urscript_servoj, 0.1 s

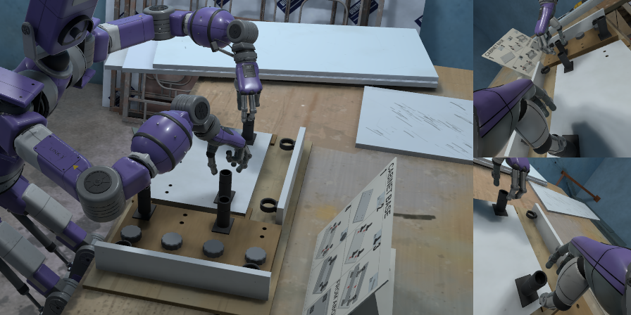R joints 109 33 -65 106 64 -77 29, 555 -16 915, 0 0 -100, 78 62 0, 44, tips 15 16 124, 28 75 125, 0 76 125, -10 42 60. L joints 115 66 -73 92 110 -70 -41, 541 270 914, 1 0 -100, -44 90 0, 48, tips 16 -14 124, 23 -79 125, 3 -76 125, -10 -41 60. Torso joints 312. Base. Camera 854 -1510 1941, -15 82 -55, 98 21 5
servoj([1.9057, 0.5677, -1.1402, 1.8424, 1.1103, -1.3369, 0.5142]) # right
rq_move(138) # right
set_thumb([0.015, 0.016, 0.124]) # right
set_index([0.028, 0.075, 0.125]) # right
set_middle([0.000, 0.076, 0.125]) # right
set_ring([-0.010, 0.042, 0.060]) # right
servoj([2.0133, 1.1485, -1.2719, 1.6087, 1.9167, -1.2259, -0.7079]) # left
rq_move(128) # left
set_thumb([0.016, -0.014, 0.124]) # left
set_index([0.023, -0.079, 0.125]) # left
set_middle([0.003, -0.076, 0.125]) # left
set_ring([-0.010, -0.041, 0.060]) # left
set_torso([0.312])
set_base([0.000, 0.000, 0.0000])

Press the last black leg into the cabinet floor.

servoj([1.9084, 0.6650, -1.0975, 1.8389, 1.1921, -1.3255, 0.4083]) # right
rq_move(104) # right
set_thumb([0.015, 0.011, 0.124]) # right
set_index([0.025, 0.082, 0.125]) # right
set_middle([0.005, 0.082, 0.125]) # right
set_ring([-0.010, 0.041, 0.065]) # right
servoj([2.0678, 1.1458, -1.3239, 1.7792, 1.8722, -1.1638, -0.5266]) # left
rq_move(101) # left
set_thumb([0.015, -0.010, 0.124]) # left
set_index([0.024, -0.083, 0.125]) # left
set_middle([0.006, -0.083, 0.125]) # left
set_ring([-0.010, -0.040, 0.065]) # left
set_torso([0.311])
set_base([0.000, 0.000, 0.0001])
